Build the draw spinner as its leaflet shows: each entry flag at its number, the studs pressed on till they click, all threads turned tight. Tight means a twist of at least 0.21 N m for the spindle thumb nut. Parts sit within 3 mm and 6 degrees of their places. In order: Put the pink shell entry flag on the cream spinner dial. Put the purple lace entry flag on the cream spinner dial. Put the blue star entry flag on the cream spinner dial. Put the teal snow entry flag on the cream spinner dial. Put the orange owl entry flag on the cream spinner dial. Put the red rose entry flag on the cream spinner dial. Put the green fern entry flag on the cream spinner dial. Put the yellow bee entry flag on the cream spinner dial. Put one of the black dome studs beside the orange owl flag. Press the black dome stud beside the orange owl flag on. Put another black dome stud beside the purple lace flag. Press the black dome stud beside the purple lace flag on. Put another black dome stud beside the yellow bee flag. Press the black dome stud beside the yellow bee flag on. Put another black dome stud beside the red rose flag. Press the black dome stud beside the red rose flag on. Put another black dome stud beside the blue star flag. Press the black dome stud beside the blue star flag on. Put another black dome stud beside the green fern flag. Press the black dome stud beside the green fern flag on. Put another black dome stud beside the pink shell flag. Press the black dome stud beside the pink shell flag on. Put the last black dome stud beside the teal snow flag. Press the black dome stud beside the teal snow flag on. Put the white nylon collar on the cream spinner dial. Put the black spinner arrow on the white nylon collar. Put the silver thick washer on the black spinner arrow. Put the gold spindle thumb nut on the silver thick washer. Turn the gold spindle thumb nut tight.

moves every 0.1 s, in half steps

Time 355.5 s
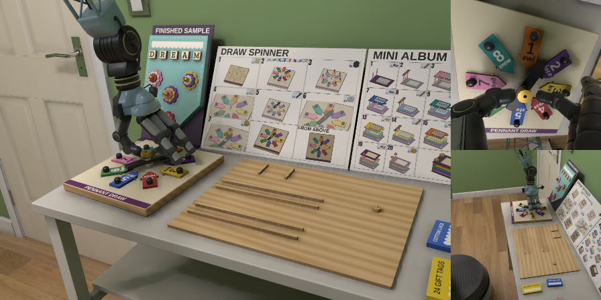C524 R440609500511599496594489468036t500469657i530613666m500529660r470613666e400440454

R500500500500390500500i500512491r500512491
R500498500500390500500t500500501i500508493r500508493
R500498500500388500500i500505496
R500500500500388500500r500502498
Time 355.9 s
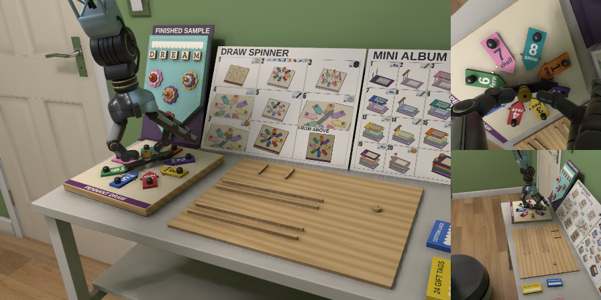C524 R440609500510599505586489550037t500469658i530624658m500529660r470620661e413436449

R500500500500390500500
R500500500500390500500r500503497e595500459
R500500500500394500500r500505496
R503500499499398502500
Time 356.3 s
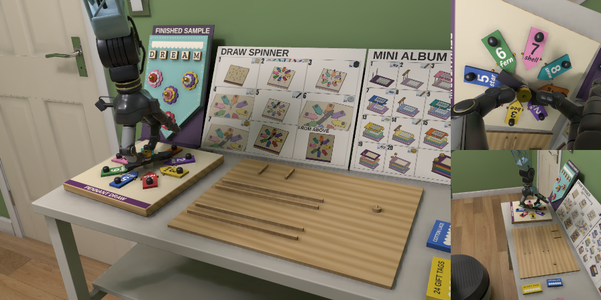C524 R440609500504599511522489597037t500469658i530624657m500529660r470621660e431436441

R501500498499402502500i500500499
R503500499499406502500
R501500498499410502500i500501499
R501502498499412502500
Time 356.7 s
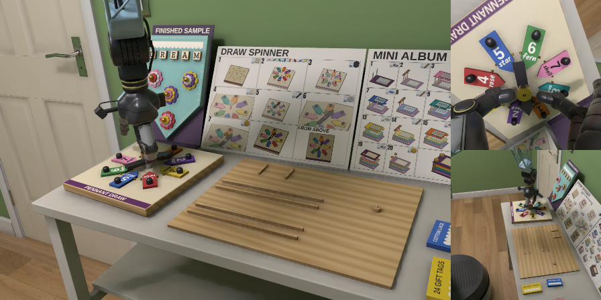C524 R439609500495599510453489588037t500469658i530625657m500529660r470623659e451442432

R501502498500414500500
R500500500500416500500
R498500499499416502500e569550463
R499502497499414502500
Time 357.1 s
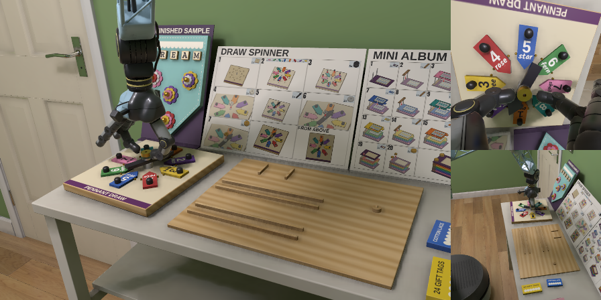C524 R439609500490599505410489542037t500469658i530625657m500529660r470623658e466451424

R503502499500414500500
R498502499500414500500r500502498
R498500499500414500500t500503500m500496500e531544487
R503500499500414500500t500502499i500498502m500497499r500501499
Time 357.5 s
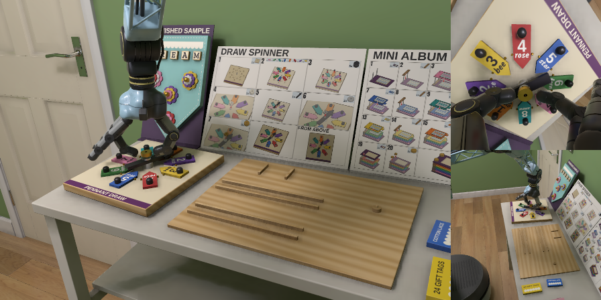C524 R439609500489599499402489486036t500469658i530625657m500529660r470623659e475461420

R501500498500416500500t500501500i500499500m500499500r500502498
R498500499498414499500i500500499m500499500e512532502
R498502499498412499500t500501499i500498502m500497499r500501499
R500502500500418500500t500501500i500502499m500499500r500503497
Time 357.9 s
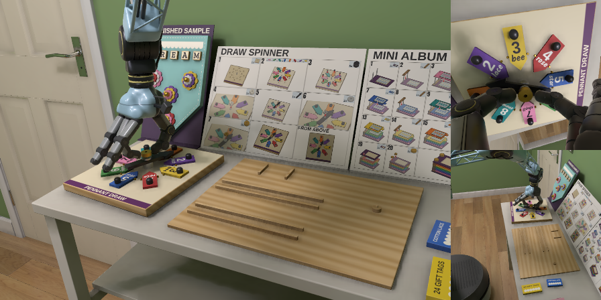C524 R439609499492599491436488424031t500471658i530624657m500525659r470621660e478468420

R500500500501428498500t500504500m500496500r500503497e503518505
R500498500501450498500t500504500m500496501
R500500500500478500500t500504500
R500500500500510500500t500504500m500495500
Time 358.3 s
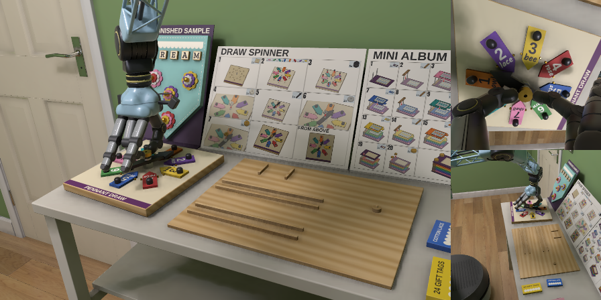C524 R440609499496599490462489408025t500474658i530625657m500523660r470621660e479471420

R500502500500538500500t500500499i500499501m500498499r500503497
R500502500500562500500t500500499i500495504m500496498r500499500
R500502500500580500500i500493506m500497498r500497502e497482495
R497498501502588501500t500502499i500493506m500496498r500497503
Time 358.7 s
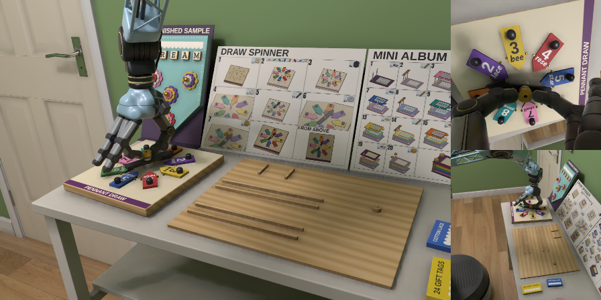C524 R439609499491599493422489438024t500474657i530620661m500521659r470615665e478468420

R499498502502588501500i500492506m500496499r500499501
R499498502500586500500e487470500
R499500502499586502500r500499501
R502500501499586502500i500495503
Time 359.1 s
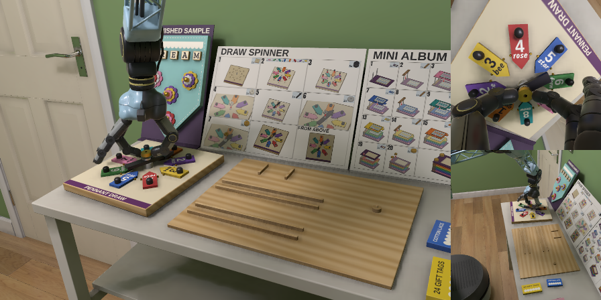C524 R439609500489599499401489491023t500475657i530613667m500521660r470615665e475461420

R502498501500586500500i500495503
R499500502500586500500i500495503
R499500502502586501500i500496503
R502500501502586501500i500497502e450456524
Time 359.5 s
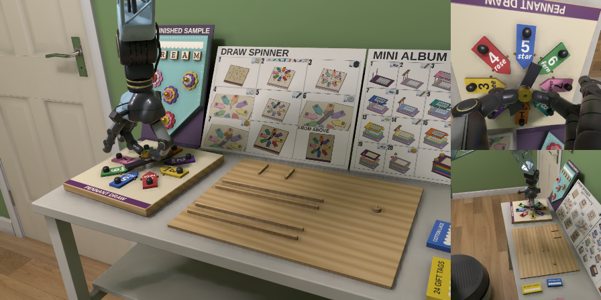C524 R439609500491599507420488559023t500475657i530607670m500521660r470614666e466451424

R502498501500586500500
R500500500499586502500
R499500502500586500500
R499498502500588500500
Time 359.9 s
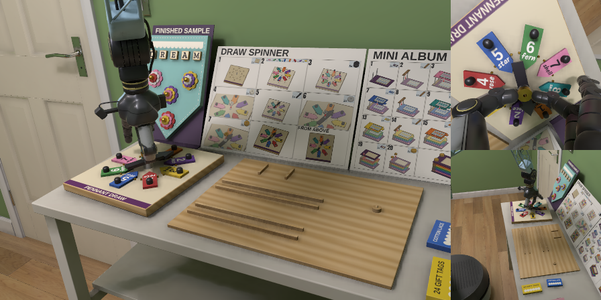C524 R440609500496599511465488593023t500475657i530605671m500521660r470614666e452442432

R499500502500590500500
R500500500500596500500
R500500500500600500500
R499500502498604499500
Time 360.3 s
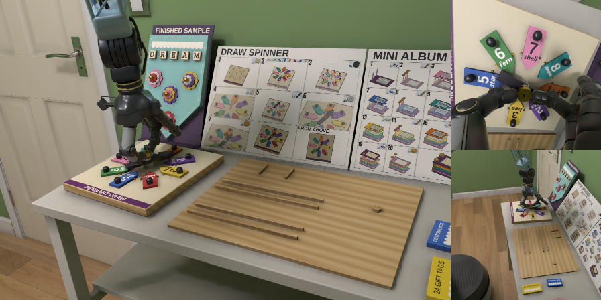C524 R440609500505599511544488589023t500474657i530605671m500520660r470614666e433437440

R499500502498610499500
R499500502500612500500e418502534
R499500502500612500500m500498499
R501500498498612499500
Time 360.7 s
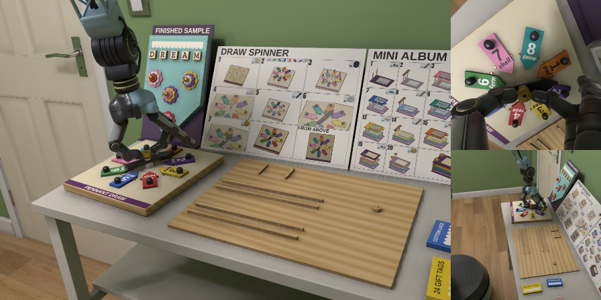C524 R441609500511599504596489526022t500474658i530605671m500519659r470614666e415437448

R498500499498612499500
R498500499500612500500
R499502497499612502500
R499502497499612502500t500504499m500497499e457524524
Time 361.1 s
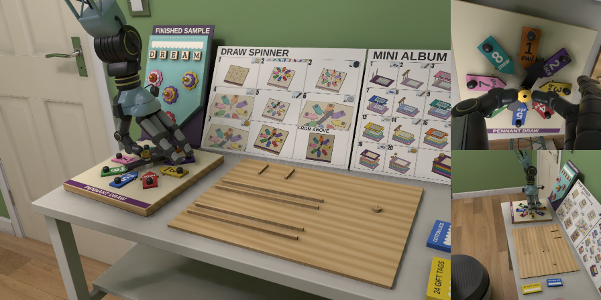C524 R440609499509599494583489445023t500474657i530605671m500520660r470614666e402440453

R498502499498610499500
R496502499498610499500
R496502499499610502500e476522515
R498502499499592502500
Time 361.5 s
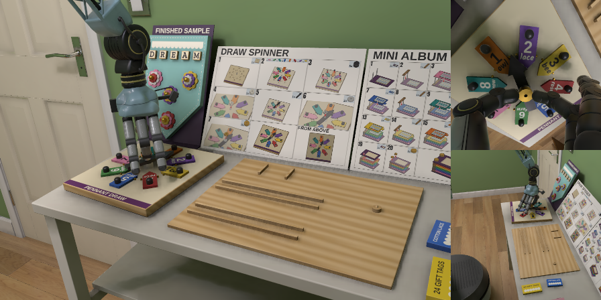C524 R440609499502599489516489402022t500476657i530605671m500521660r470614666e394445457

R498502499500570500500m500495498
R498502499500540500500t500501500
hold
hold
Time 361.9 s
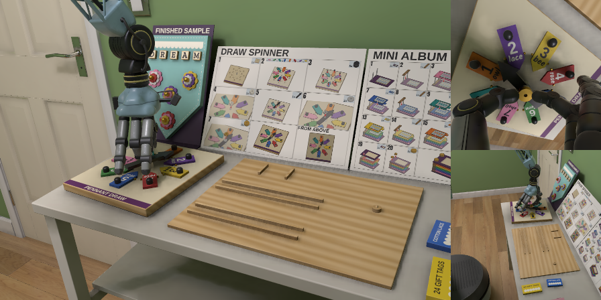C524 R440609499499599489491489401022t500476657i530605671m500521660r470614666e392447458

hold
R500500500m500498500
R500498500500492500500t500501500m500499500
R500500500500472500500t500499500m500501500
